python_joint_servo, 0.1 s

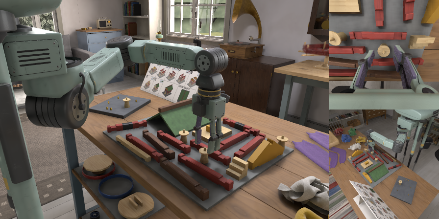R joints -40 102 82 123 76 90 -85, 588 -154 877, 0 0 -100, 2 -100 0, 50. Torso joints 618. Base. Camera 65 -613 1253, 58 73 -37, 78 -62 0
arm.servo_j([-0.702, 1.772, 1.433, 2.155, 1.328, 1.575, -1.484])
arm.gripper.move(0.050)
torso.move(0.618)
base.move(0.000, 0.000, 0.000)

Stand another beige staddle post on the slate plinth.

arm.servo_j([-0.704, 1.765, 1.448, 2.163, 1.342, 1.565, -1.487])
